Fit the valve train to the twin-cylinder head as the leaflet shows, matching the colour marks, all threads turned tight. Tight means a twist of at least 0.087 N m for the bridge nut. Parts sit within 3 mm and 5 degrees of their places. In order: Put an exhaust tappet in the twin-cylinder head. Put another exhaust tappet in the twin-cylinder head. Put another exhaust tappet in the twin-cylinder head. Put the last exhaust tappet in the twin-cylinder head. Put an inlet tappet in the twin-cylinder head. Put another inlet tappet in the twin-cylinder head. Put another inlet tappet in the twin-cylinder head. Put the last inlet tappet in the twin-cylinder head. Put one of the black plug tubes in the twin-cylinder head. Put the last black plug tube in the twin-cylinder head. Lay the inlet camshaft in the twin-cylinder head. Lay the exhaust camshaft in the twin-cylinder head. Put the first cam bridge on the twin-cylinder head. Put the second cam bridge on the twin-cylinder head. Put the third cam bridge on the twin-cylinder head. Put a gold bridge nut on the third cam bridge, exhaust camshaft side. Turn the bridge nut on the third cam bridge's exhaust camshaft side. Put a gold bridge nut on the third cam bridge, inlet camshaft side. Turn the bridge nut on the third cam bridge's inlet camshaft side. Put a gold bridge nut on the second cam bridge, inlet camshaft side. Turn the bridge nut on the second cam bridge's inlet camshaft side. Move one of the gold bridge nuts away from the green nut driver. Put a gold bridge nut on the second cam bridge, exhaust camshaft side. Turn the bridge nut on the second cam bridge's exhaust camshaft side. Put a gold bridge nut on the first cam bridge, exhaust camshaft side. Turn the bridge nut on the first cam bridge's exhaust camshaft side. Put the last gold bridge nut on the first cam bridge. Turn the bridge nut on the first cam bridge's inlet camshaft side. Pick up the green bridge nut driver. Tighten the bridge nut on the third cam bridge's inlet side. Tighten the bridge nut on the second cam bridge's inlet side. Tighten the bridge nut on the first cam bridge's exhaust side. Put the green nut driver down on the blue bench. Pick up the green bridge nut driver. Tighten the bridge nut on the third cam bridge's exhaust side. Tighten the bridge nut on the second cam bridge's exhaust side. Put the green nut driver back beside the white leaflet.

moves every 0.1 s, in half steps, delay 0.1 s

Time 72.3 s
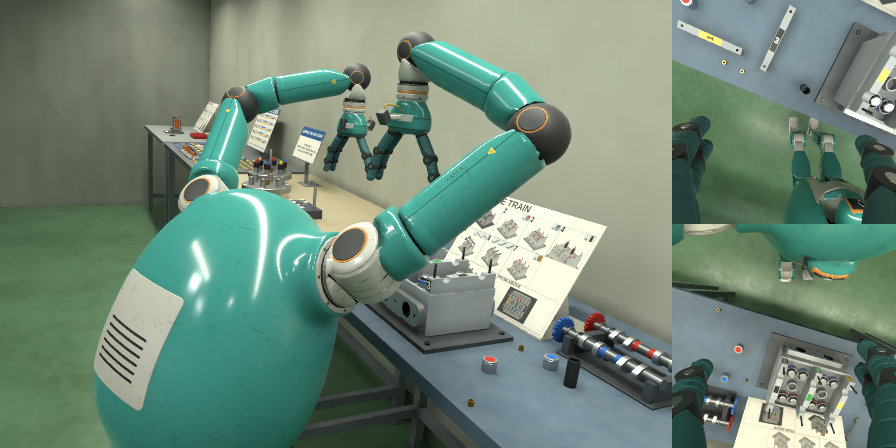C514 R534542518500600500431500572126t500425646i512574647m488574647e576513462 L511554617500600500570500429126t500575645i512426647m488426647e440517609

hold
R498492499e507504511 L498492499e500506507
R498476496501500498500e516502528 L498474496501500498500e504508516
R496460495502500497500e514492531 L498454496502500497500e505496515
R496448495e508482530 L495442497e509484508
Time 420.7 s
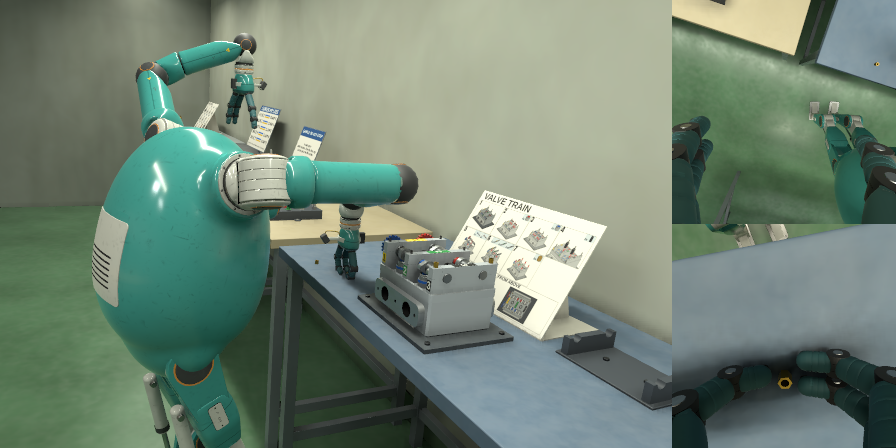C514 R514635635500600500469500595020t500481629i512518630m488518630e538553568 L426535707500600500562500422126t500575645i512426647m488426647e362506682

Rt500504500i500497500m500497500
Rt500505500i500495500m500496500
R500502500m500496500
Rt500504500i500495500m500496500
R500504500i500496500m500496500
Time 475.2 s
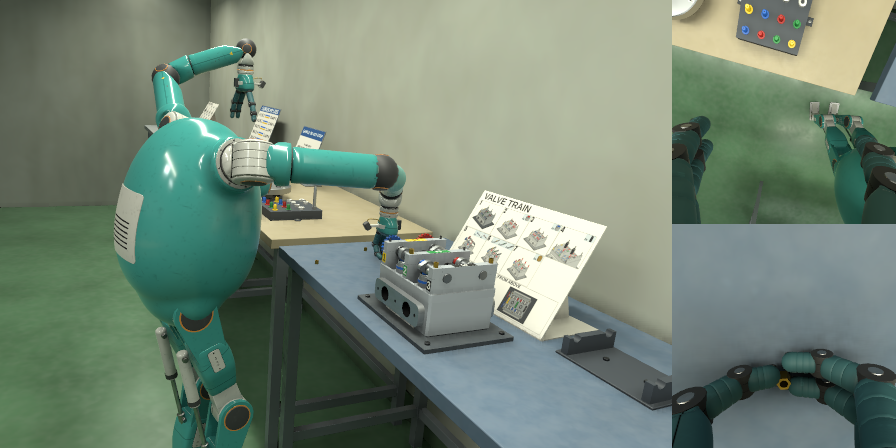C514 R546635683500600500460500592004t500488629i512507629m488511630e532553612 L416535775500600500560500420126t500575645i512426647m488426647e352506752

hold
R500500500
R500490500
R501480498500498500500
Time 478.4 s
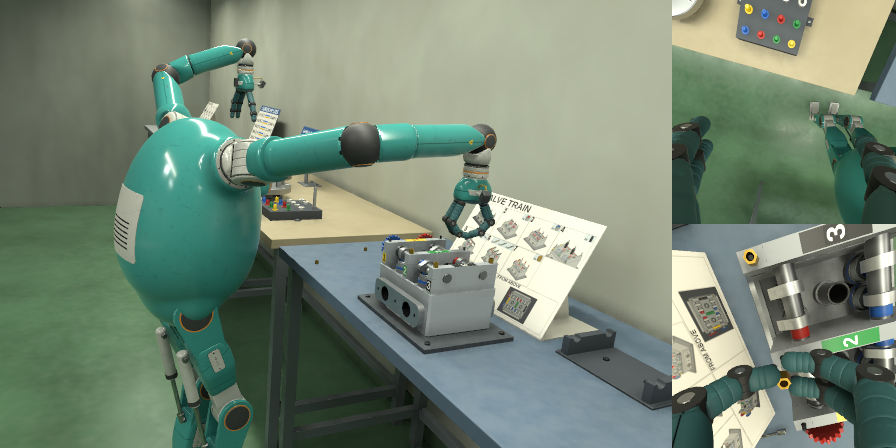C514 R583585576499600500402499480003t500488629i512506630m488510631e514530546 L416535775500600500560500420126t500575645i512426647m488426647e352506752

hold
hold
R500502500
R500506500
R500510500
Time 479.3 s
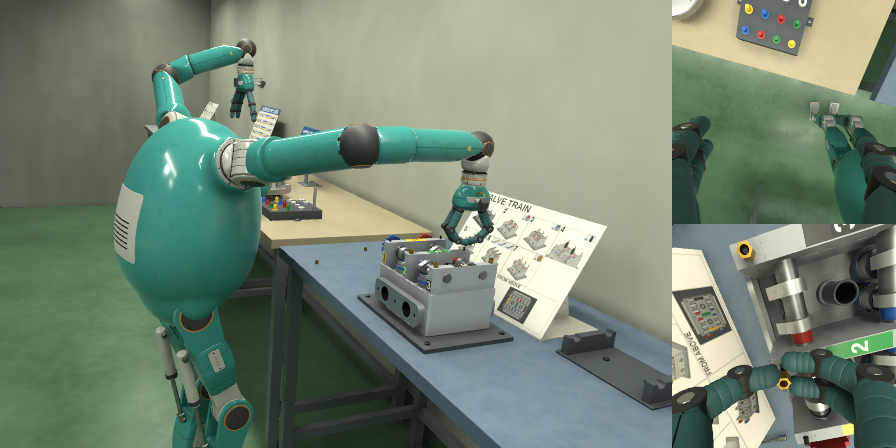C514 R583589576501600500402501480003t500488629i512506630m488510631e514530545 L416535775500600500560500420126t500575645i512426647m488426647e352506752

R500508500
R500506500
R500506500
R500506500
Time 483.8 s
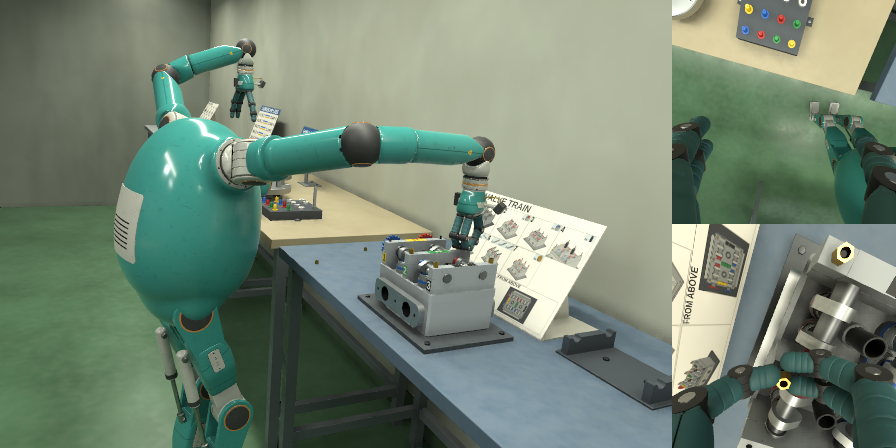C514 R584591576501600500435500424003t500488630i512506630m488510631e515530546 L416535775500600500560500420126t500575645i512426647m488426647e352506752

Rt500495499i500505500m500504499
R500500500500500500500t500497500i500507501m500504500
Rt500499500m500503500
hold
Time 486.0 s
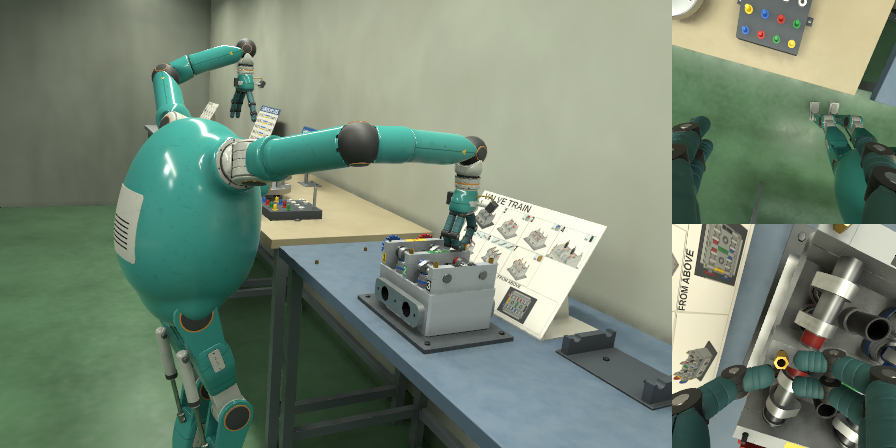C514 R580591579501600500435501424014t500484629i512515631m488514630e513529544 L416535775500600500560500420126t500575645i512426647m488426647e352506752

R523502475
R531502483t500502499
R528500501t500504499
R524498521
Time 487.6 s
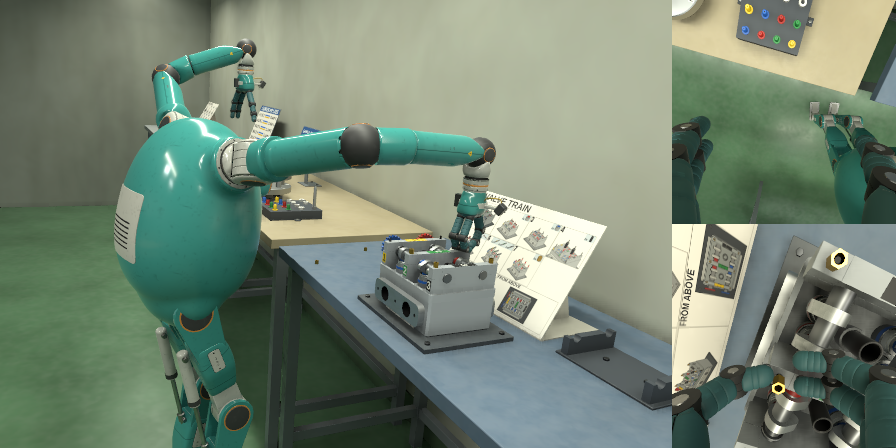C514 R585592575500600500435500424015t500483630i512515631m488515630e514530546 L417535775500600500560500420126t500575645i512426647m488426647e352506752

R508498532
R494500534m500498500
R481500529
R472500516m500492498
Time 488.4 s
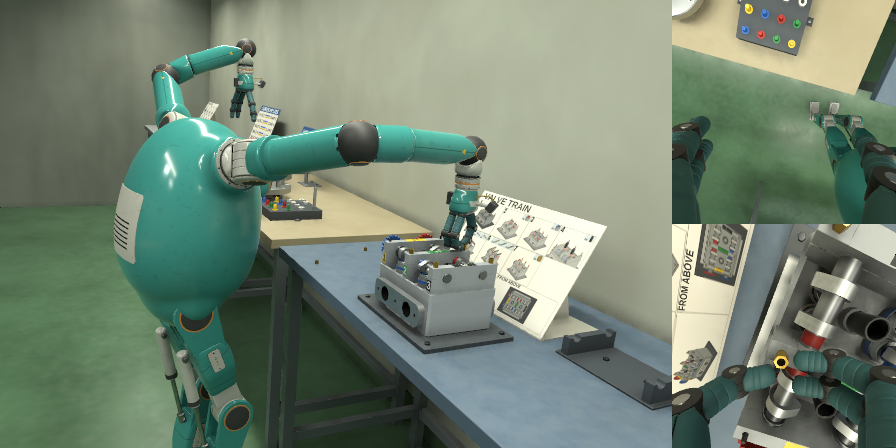C514 R580591579501600500435501424014t500484629i512515631m488514631e513529545 L416535775500600500560500420126t500575645i512426647m488426647e352506751

R523502475m500501500
R535502478
R531502498
R522500520
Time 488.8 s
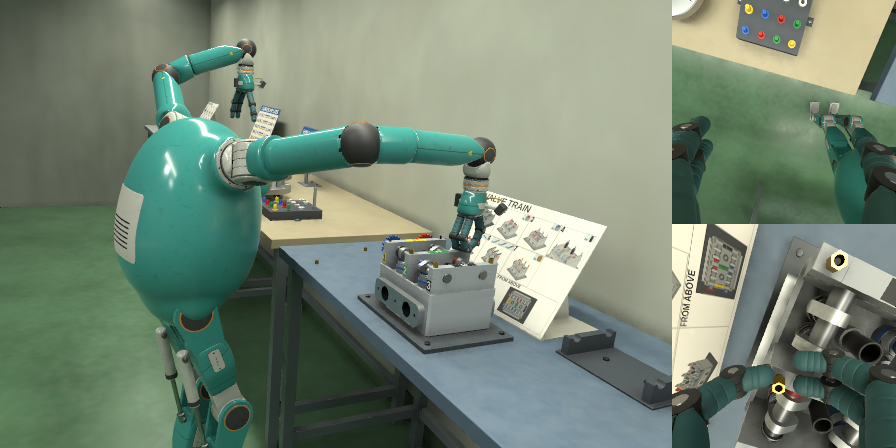C514 R585592575501600500435500424015t500484630i512515631m488515631e514530546 L417535775500600500560500420126t500575645i512426647m488426647e352506752

R508500532
R494500534
R481500529m500494498
R472500516m500492497
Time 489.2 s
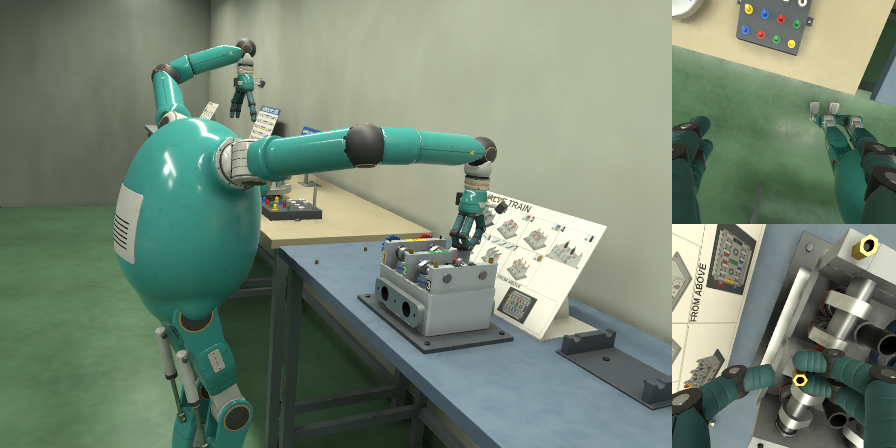C514 R585592580501600500435500424016t500484629i512515631m488519632e517530549 L416535774500600500560500420126t500575645i512426647m488426647e352506752

R468500499m500495498
R464498492m500499499
R483496478m500501500
R504500469
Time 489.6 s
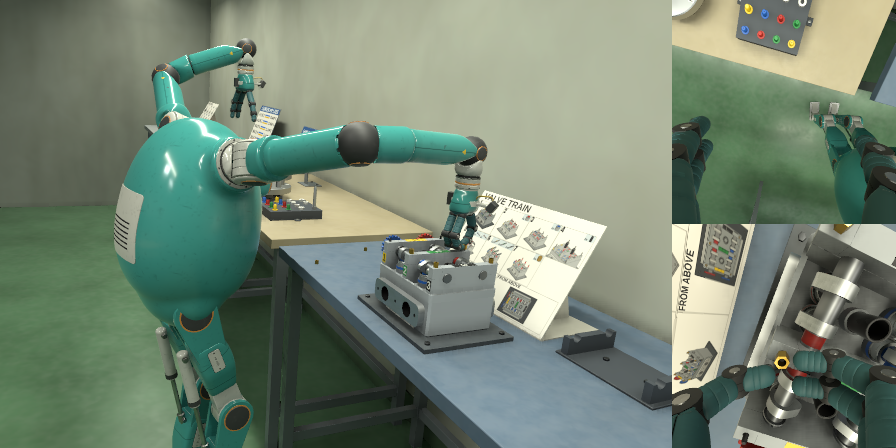C514 R580591579501600500435501424013t500484629i512515631m488514630e513529544 L416535775500600500560500420126t500575645i512426647m488426647e352506751

R523502475m500501501
R538502477
R534504497
R522500520
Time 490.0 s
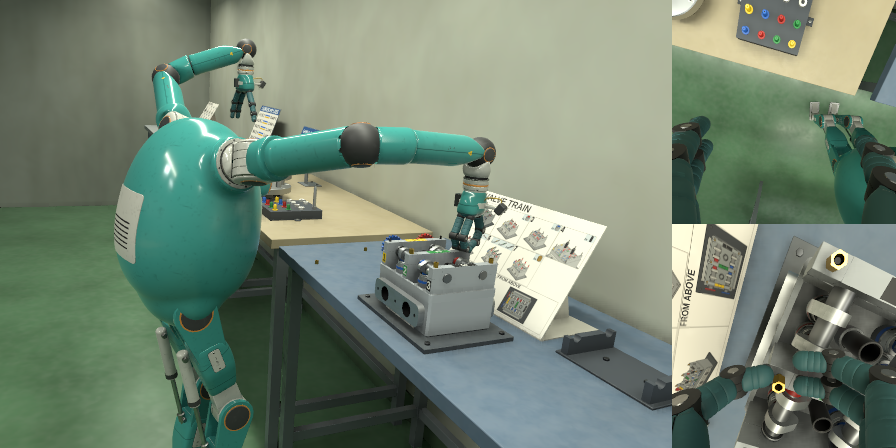C514 R585592575500600500435500424015t500483630i512515631m488515631e514530546 L417535775500600500560500420126t500575645i512426647m488426647e352506752

R507498531
R494498534
R481500529m500495498
R473500517m500493497
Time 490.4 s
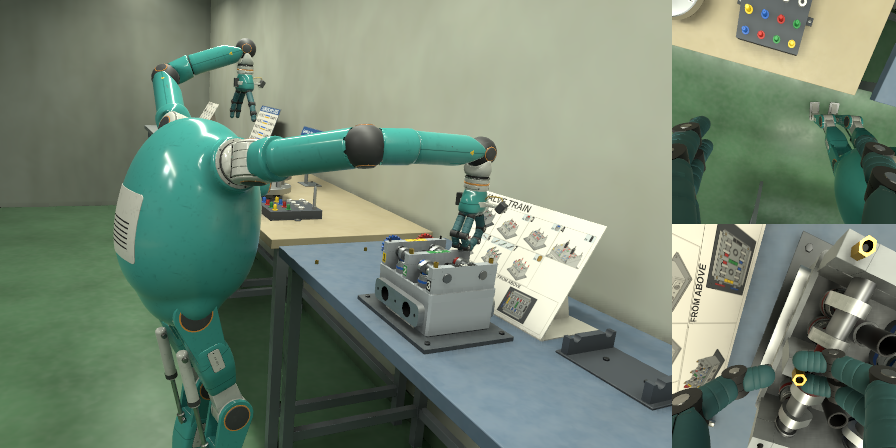C514 R585591580501600500435500424016t500484630i512515631m488519633e517531549 L416535774500600500560500420126t500575645i512426647m488426647e352506752

R468500499
R463500491m500499499
R472496484i500505502
R498496473m500501500
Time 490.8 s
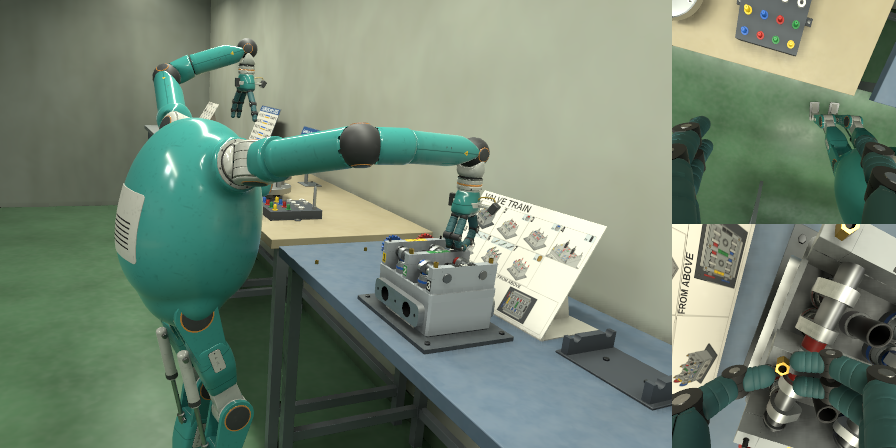C514 R581592578501600500435500424013t500484629i512514630m488514630e513529544 L417535774500600500560500420126t500575645i512426647m488426647e352506751

R523502475i500501501
R536504481
R531502498e521500526
R523498518
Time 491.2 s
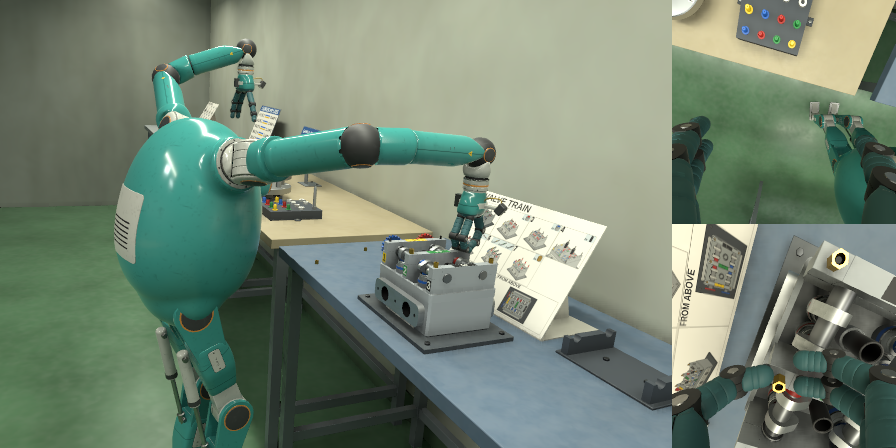C514 R585592575500600500435500424015t500483630i512515631m488515630e514530546 L417535775500600500560500420126t500575645i512426647m488426647e352506752

R508498532
R494502534m500498500
R481502529m500494499
R472500514m500492498
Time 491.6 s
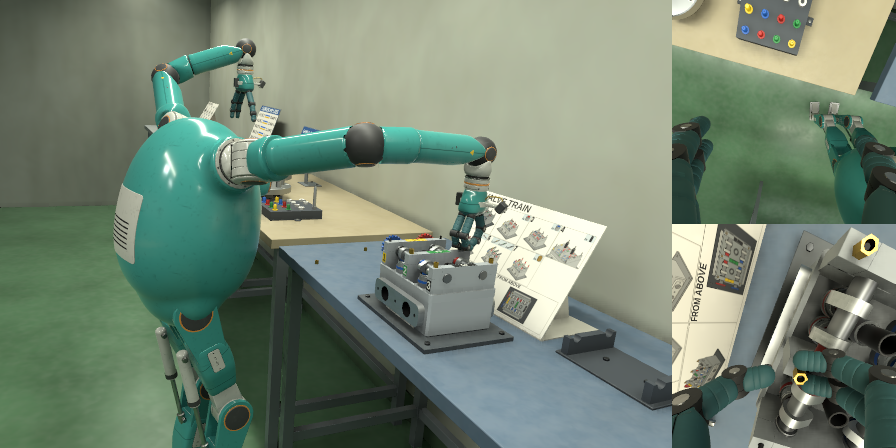C514 R586591580501600500435500424017t500484629i512515631m488520632e517530549 L416535775500600500560500420126t500575645i512426647m488426647e352506751

R466500499i500499499m500494498
R463500491m500499499
R474496485i500504501m500501500
R499496471
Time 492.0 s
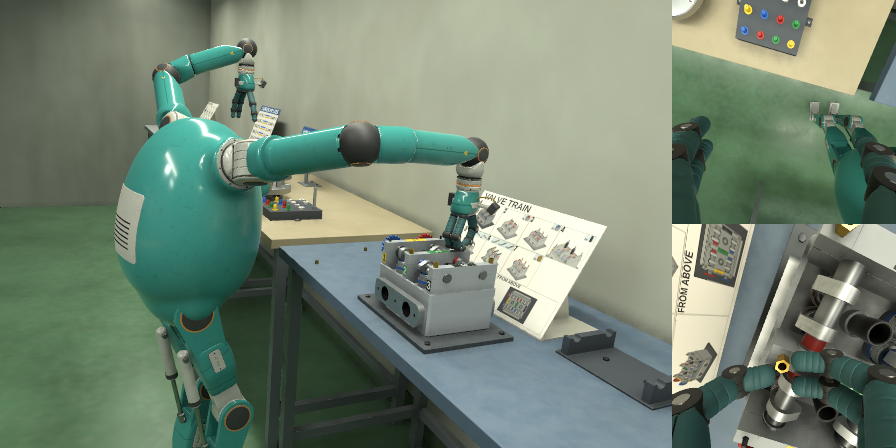C514 R580592578501600500435500424013t500484629i512514630m488513630e513529545 L416535774500600500560500420126t500575645i512426647m488426647e352506751

R509502478i500501500
hold
hold
Rt500504498
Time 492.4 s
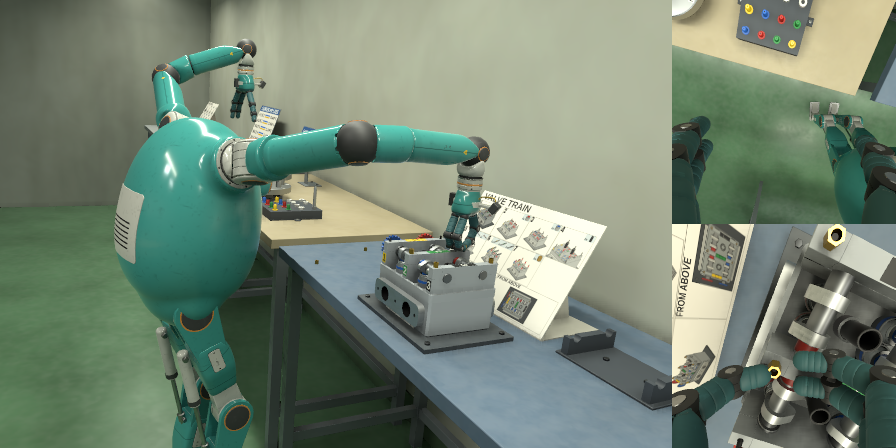C514 R581591576501600500436501423017t500481631i512515630m488515630e512529544 L417535775500600500560500420126t500575645i512426647m488426647e352506751

Rt500505498
R502502490t500506497
R516502487t500507497
R529502488t500507497
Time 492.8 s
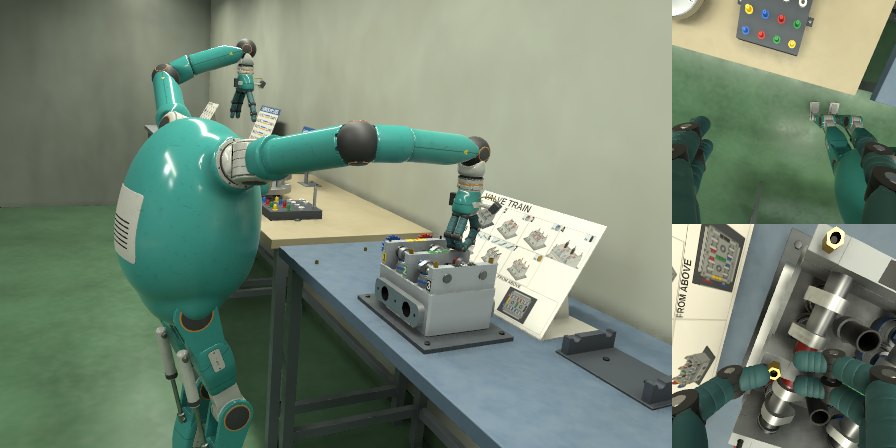C514 R582591576501600500436501423017t500481631i512515630m488515630e513529544 L416535775500600500560500420126t500575645i512426647m488426647e352506751

R529502503t500507497
R521500522t500502499
R506500533t500498501
R492500536
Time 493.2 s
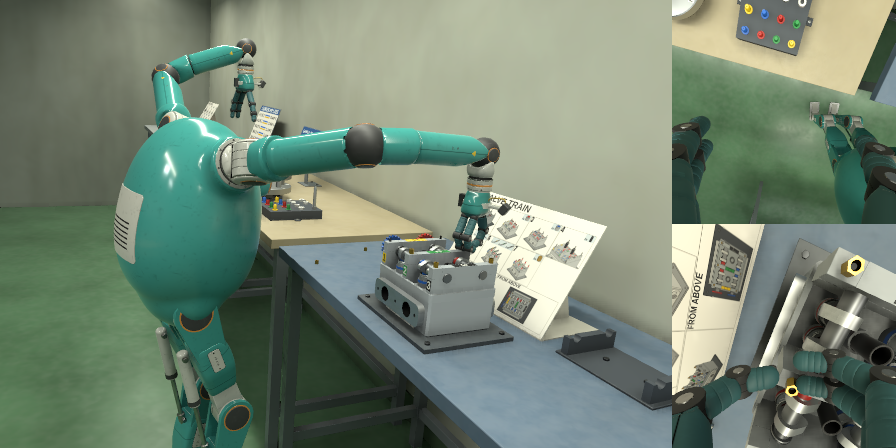C514 R587592577500600499435500424013t500487628i512515630m488519632e517530549 L416535774500600500560500420126t500575645i512426647m488426647e352506751

R478500528m500494498
R471500512t500498501m500492497
R467500497m500496499
R465498490i500502501m500499499
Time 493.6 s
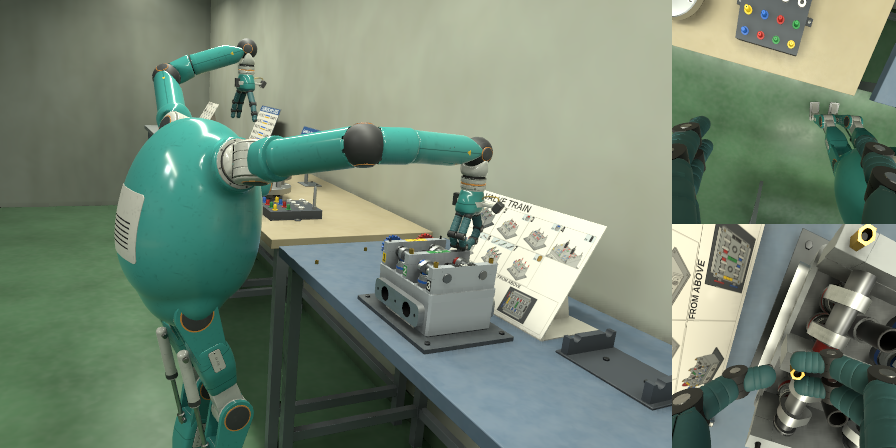C514 R584592579502600499435501424012t500484629i512512629m488515630e515530547 L417535774500600500560500420126t500575645i512426647m488426647e352506751

R475496483i500504503m500501500
R503496471i500502501
R527502477
R537504483
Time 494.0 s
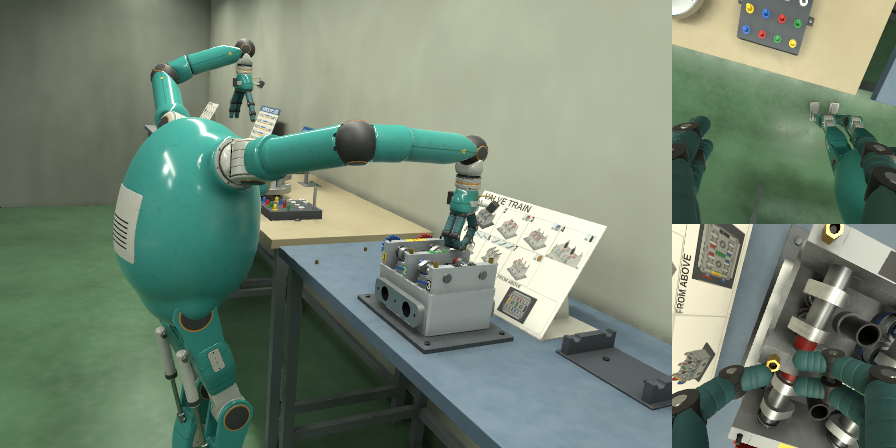C514 R581591577501600500436501423017t500481631i512515631m488515630e512529544 L416535775501600500560499420126t500575645i512426647m488426647e351506751

R532502502t500504498
R519498523t500502499
R503498534t500501500i500499500
R492500536
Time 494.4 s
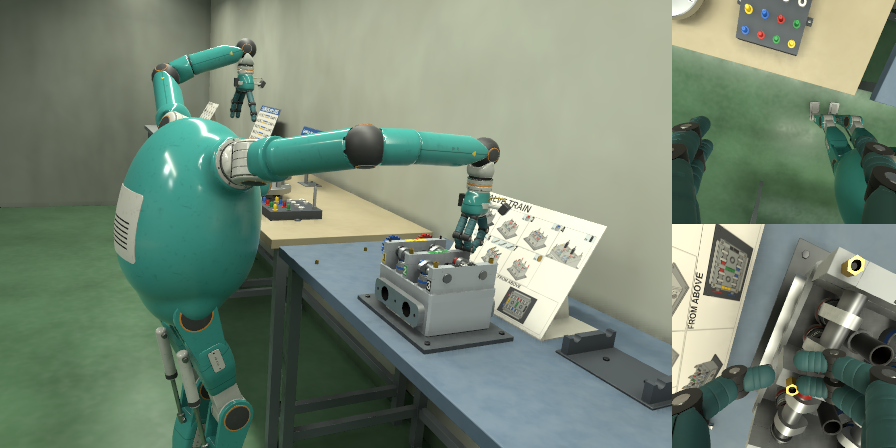C514 R587591577500600500435500424016t500484629i512516631m488519632e517531548 L416535774500600500560500420126t500575645i512426647m488426647e352506751

R480500526m500494498
R472500510m500492498
R467500497m500496499
R465498490i500502501m500499500
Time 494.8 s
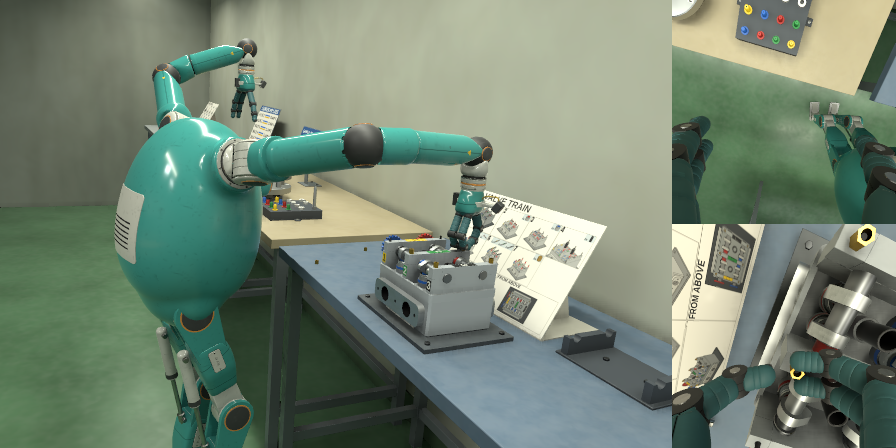C514 R584592579502600499435501424012t500484630i512511629m488514630e515530547 L417535774500600500560500420126t500575645i512426647m488426647e352506751

R475496483i500505502m500501500
R501498472
R525504476t500500499i500501500
R538504481
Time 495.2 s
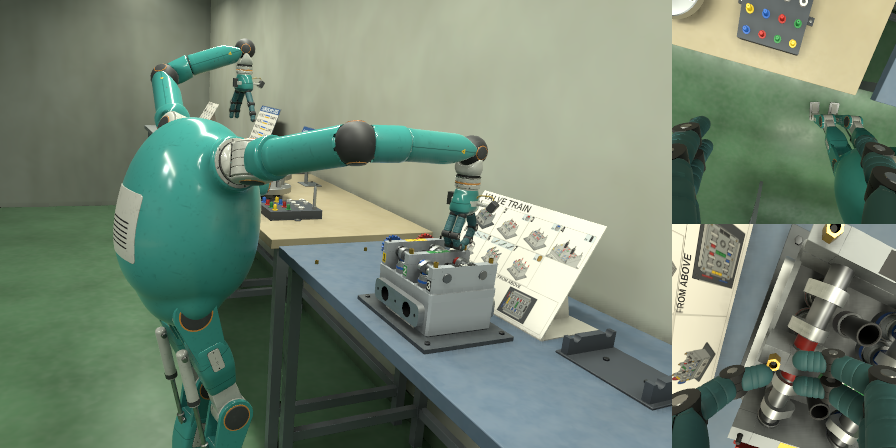C514 R581591577501600500436501423016t500482631i512515631m488514630e512529544 L416535775501600500560499420126t500575645i512426647m488426647e351506751

R532502501t500503498e524500530
R520498524
R503498534
R490502535
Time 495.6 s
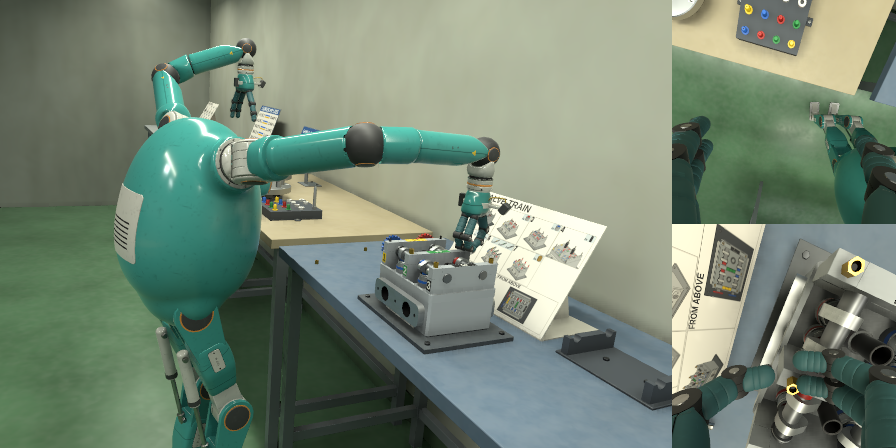C514 R587591577501600500435500424016t500484629i512515631m488519632e517530549 L416535774500600500560500420126t500575645i512426647m488426647e352506751

R479500528m500494498
R472500510m500492497
R467500497m500496499
R463498489m500499500
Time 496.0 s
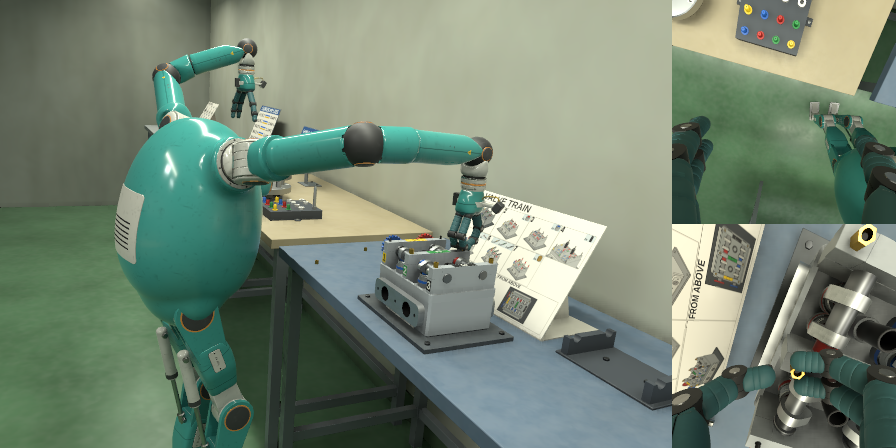C514 R584592579502600500435501424012t500484629i512512629m488514630e515529547 L417535774500600500560500420126t500575645i512426647m488426647e352506751

R475496481i500504502m500501501
R503498471
R527504477m500501500
R538504481t500502499
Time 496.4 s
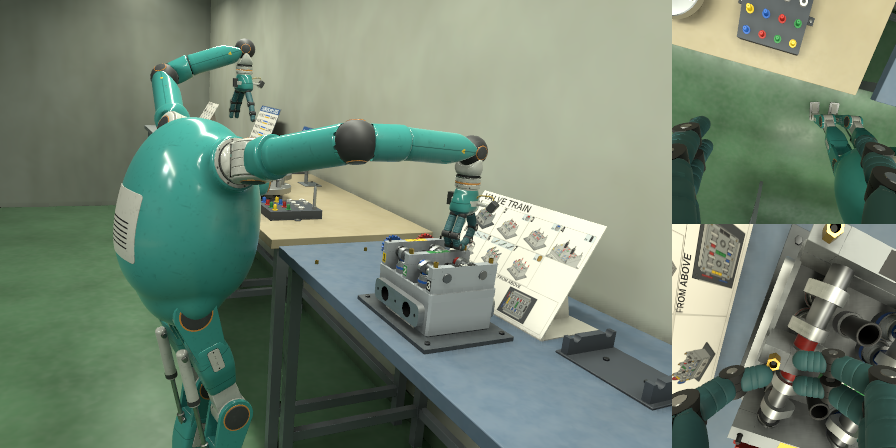C514 R581591577501600500436501423016t500481630i512515631m488514631e512529544 L416535775501600500560499420126t500575645i512426647m488426647e351506751

R532502501t500503499
R519498523t500501500
R503498534
R492500536
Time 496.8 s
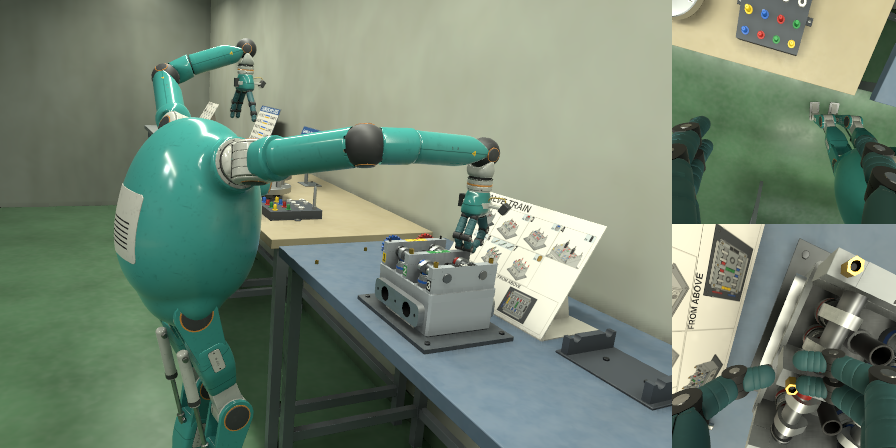C514 R587591577500600499435500424016t500484629i512515631m488519632e517530549 L416535774500600500560500420126t500575645i512426647m488426647e352506751

R479500530m500494498
R471500512m500493497
R467500497i500499499
R463498489m500499500
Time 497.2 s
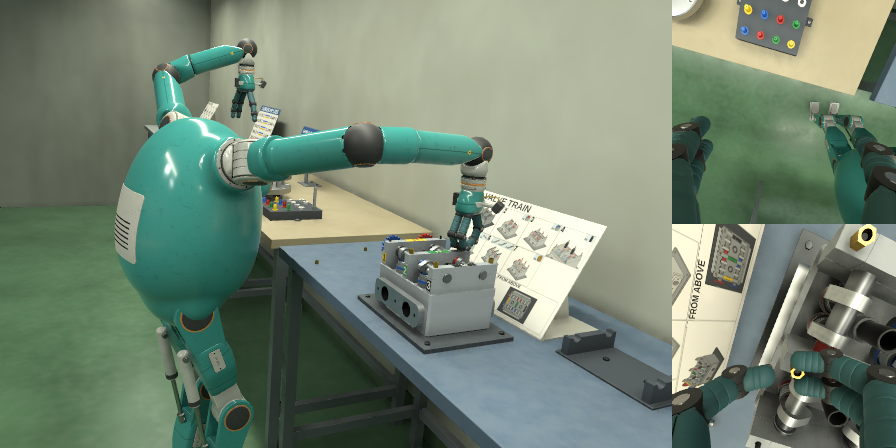C514 R584592579502600499435501424012t500484629i512512630m488515630e515529547 L417535774500600500560500420126t500575645i512426647m488426647e352506751

R477496482i500504501m500501501
R501498472
R509504480i500501500
hold
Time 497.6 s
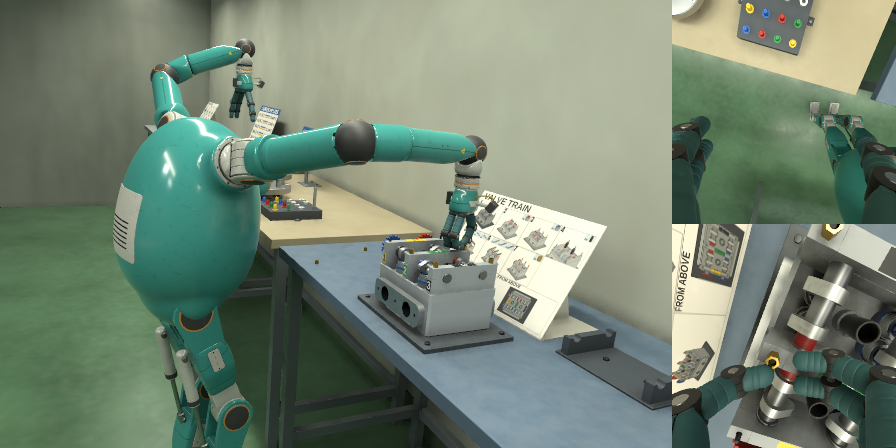C514 R580591577501600500436501423015t500483630i512515630m488515631e512529544 L416535775501600500560499420126t500575645i512426647m488426647e351506751

hold
hold
R524504480
R539504479
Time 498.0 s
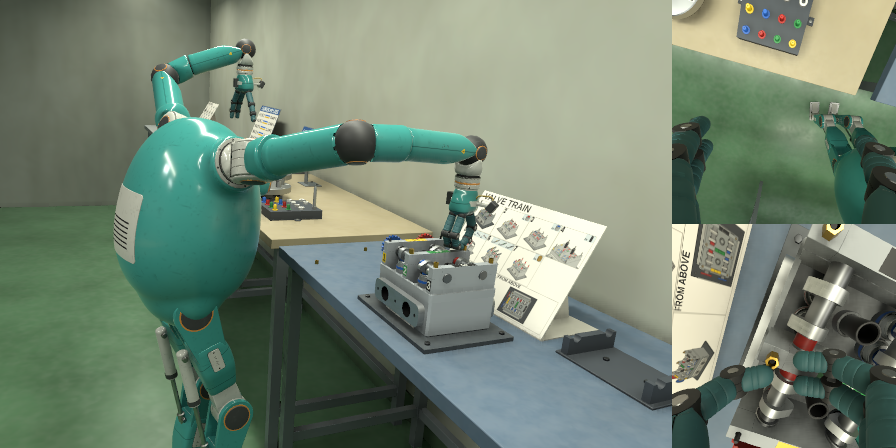C514 R580591577500600501436501423015t500483630i512515630m488515631e512529544 L416535775500600500560499420126t500575645i512426647m488426647e352506751

R539504490
R525502517t500502499
R508498532t500501500
R493498536t500499500
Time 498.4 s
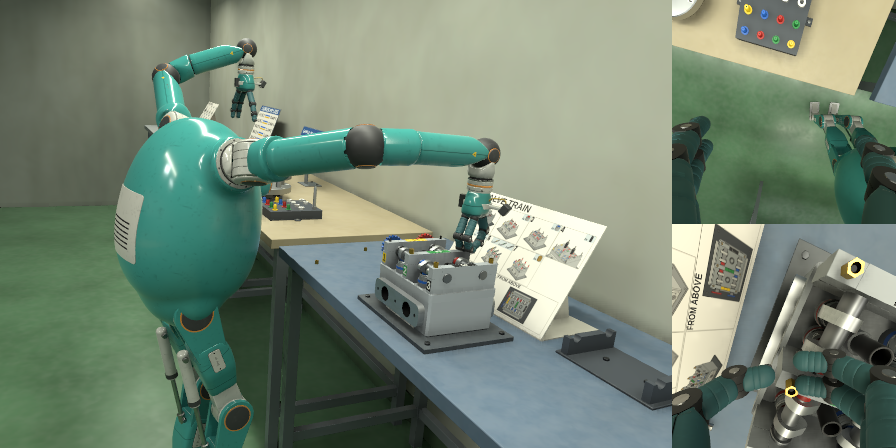C514 R587592577500600500435500424016t500484629i512515630m488518632e517530548 L417535774500600500560500420126t500575645i512426647m488426647e352506751

R481500531t500499500m500495498
R473500517m500492497
R468500499m500496498
R464500492i500500501m500499499
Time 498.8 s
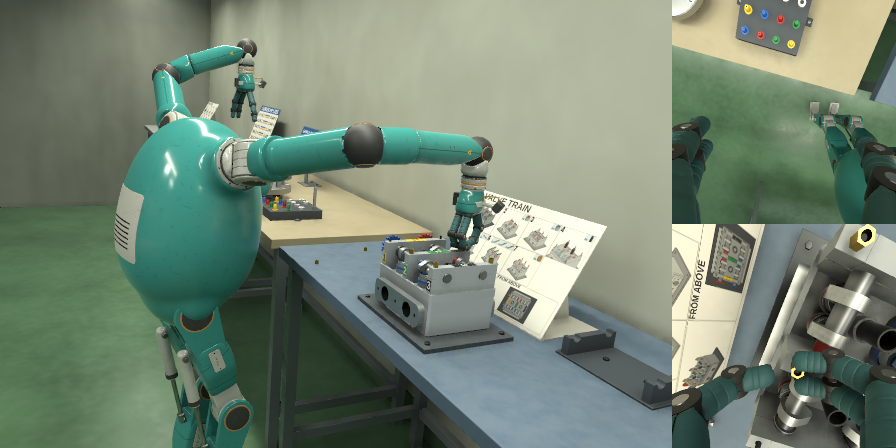C514 R584592580502600499435501424014t500484629i512513629m488515631e515530547 L417535774500600500560500420126t500575645i512426647m488426647e352506751

R472498484m500501500
R496496472i500502501
R507502477i500501500
Rt500502499
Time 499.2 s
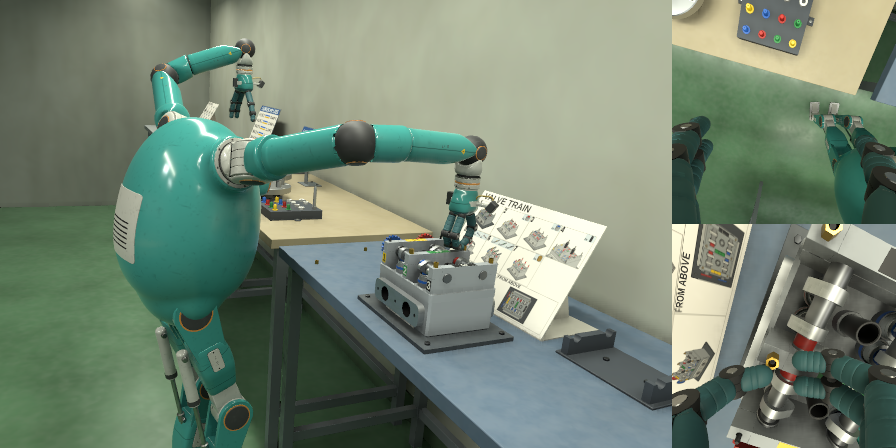C514 R580591577501600501436501423016t500482630i512515631m488515630e512529544 L416535775501600500560499420126t500575645i512426647m488426647e351506751

Rt500503499
Rt500504499
R506502485
R515502495
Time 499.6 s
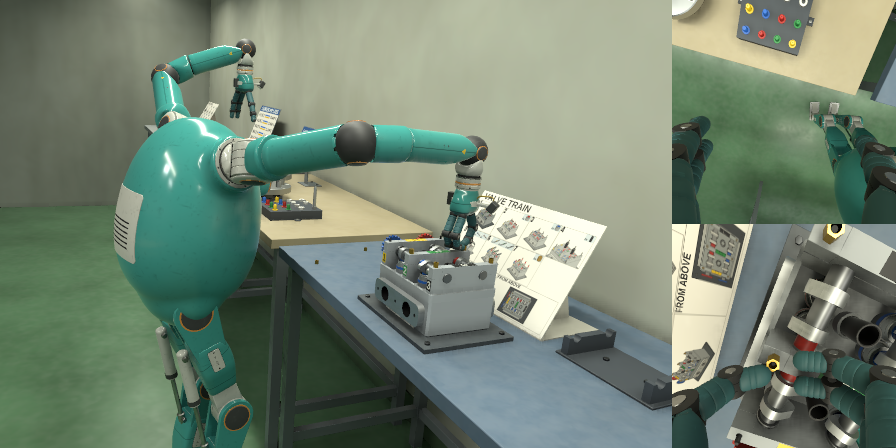C514 R580591577501600501436501423017t500481630i512515630m488515630e512529544 L416535775500600500560500420126t500575645i512426647m488426647e352506751

R524496506t500502498i500503500m500503500
R514482512
R500464515500498500500t500498499
R482464542500488500500t500498500e501484507
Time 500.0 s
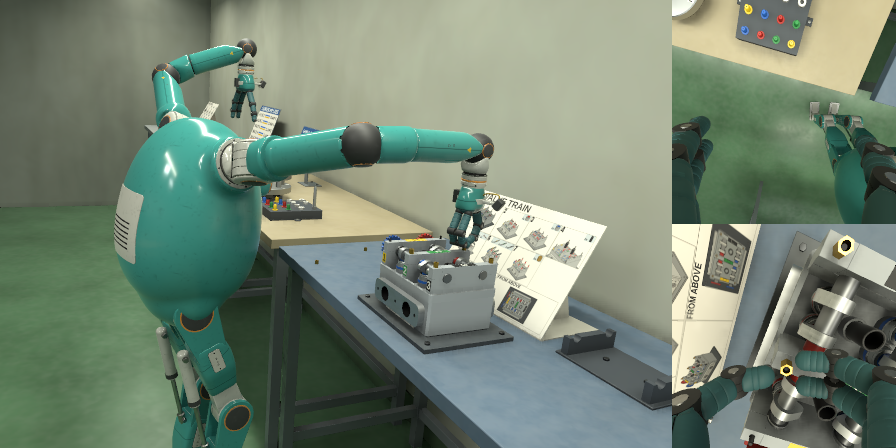C514 R584588578501600500435500424017t500483629i512517630m488517630e515529546 L417535774500600500560500420126t500575645i512426647m488426647e352506751

R470478572500474500500t500498501
R466494586500456500500
R466504586499444502500
R466510587499432502500
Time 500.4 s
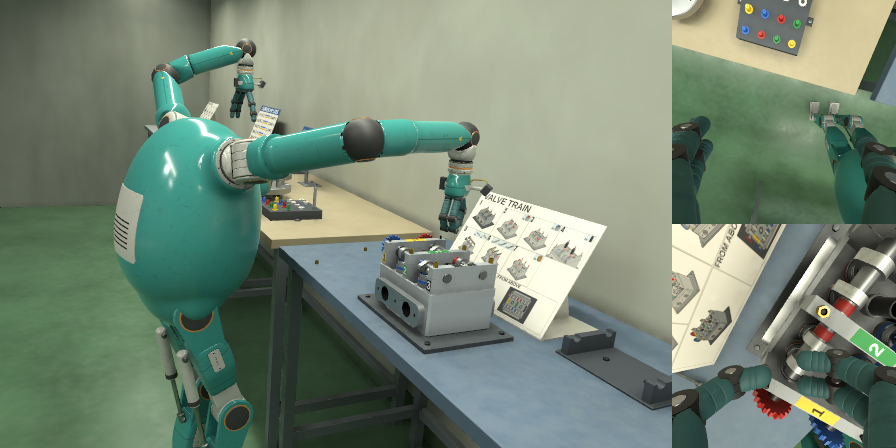C514 R577584594501600500456500410020t500481629i512518630m488518630e515527548 L416535775500600500560500420126t500575645i512426647m488426647e352506751

R463512589500424500500
R464516587500424500500
R464516587500424500500
R466518587499424502500e522502540
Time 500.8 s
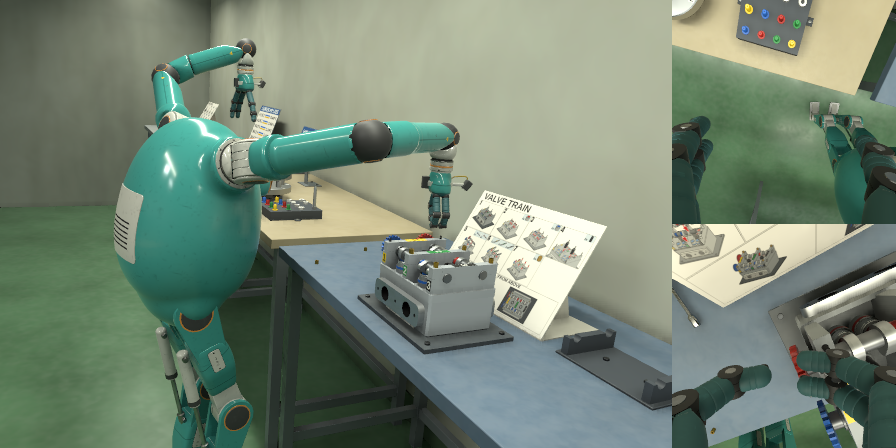C514 R569587613501600499512499401020t500481630i512518630m488518630e520528554 L416535775500600500560500420126t500575645i512426647m488426647e352506751

R466520586501424503500e523500544
R466520586502424501500
R465520583500424500500
R464524585500422500500
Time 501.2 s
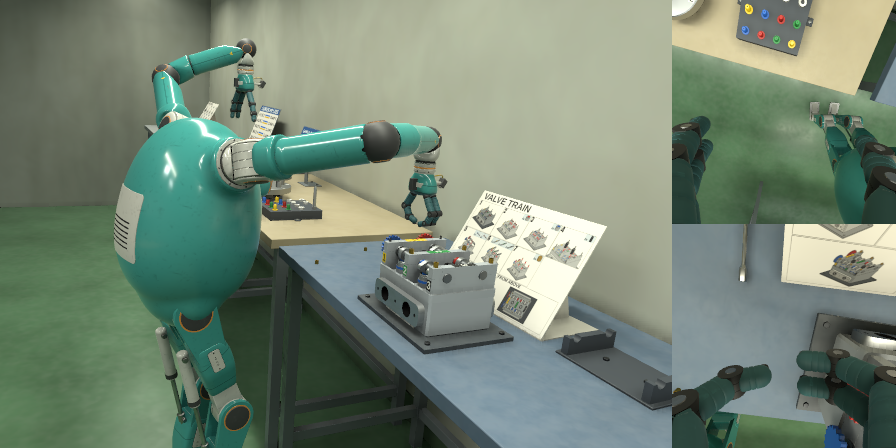C514 R561592632500600500565499424020t500481630i512518630m488518630e525529564 L416535775500600500560500420126t500575645i512426647m488426647e352507752

R466526586500422500500
R466526586500422500500
R464524585500424500500
R465526583502424501500e513512568
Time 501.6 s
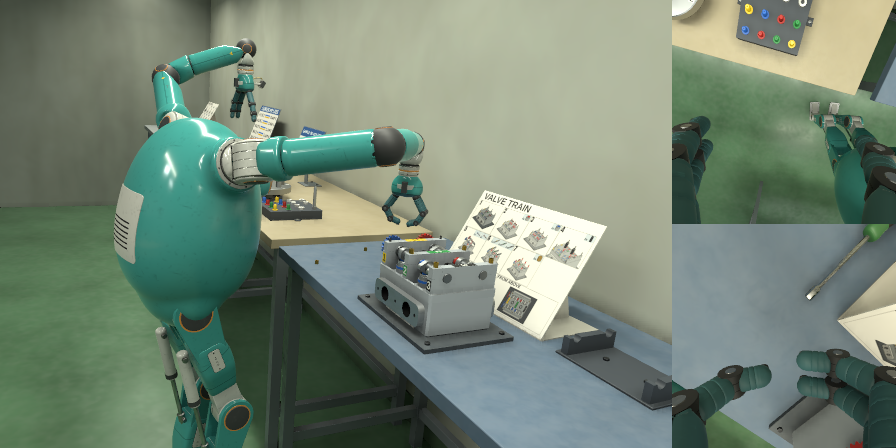C514 R553597651500600499596499474020t500481630i512518630m488518630e530533577 L416535775500600500560500420126t500575645i512426647m488426647e352507752

R467528584502424501500
R467528584500424500500
R465532583500422500500
R467530584500422500500
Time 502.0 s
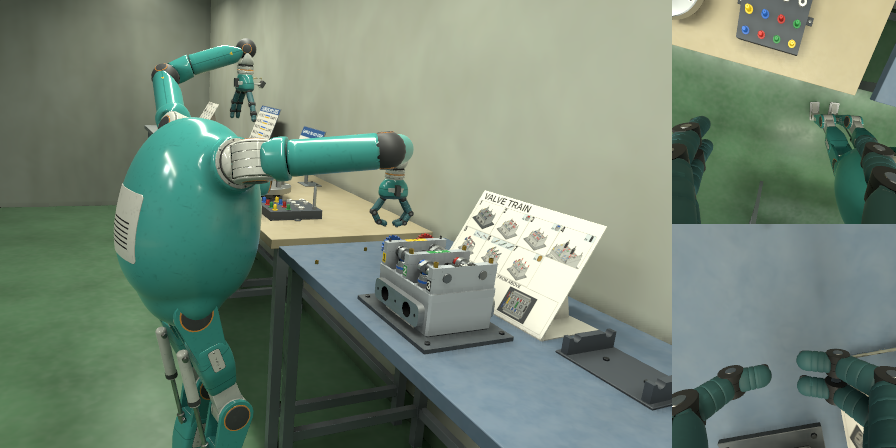C514 R545604669500600499595500532020t500481630i512518630m488518630e532537593 L416535775500600500560500420126t500575645i512426647m488426647e352506751

R468532582500424500500
R466536581500424500500e491522579
R466538581502424501500e486522579
R467538579502430501500
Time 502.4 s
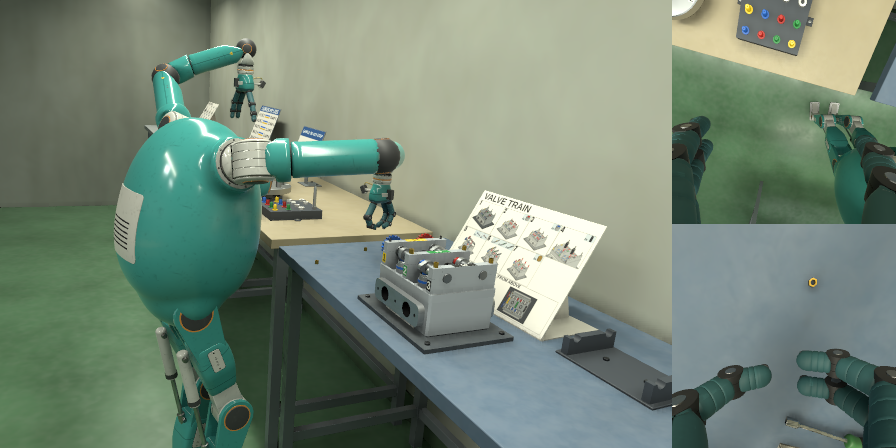C514 R537611687500600499561501579020t500481630i512518630m488518630e531542611 L416535775500600500560500420126t500575645i512426647m488426647e352506751

R468542576500436500500
R476546563500452500500
R481548546503466499500
R489544526503482499500
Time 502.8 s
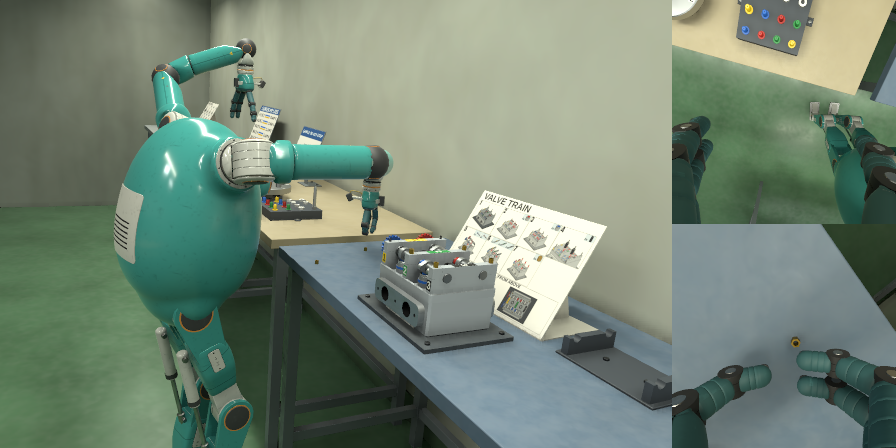C514 R531621703499600499523501597020t500481630i512518630m488518630e526549627 L416535775500600500560500420126t500575645i512426647m488426647e352506752

R496534509
R502520501
R500506500500500500500
hold
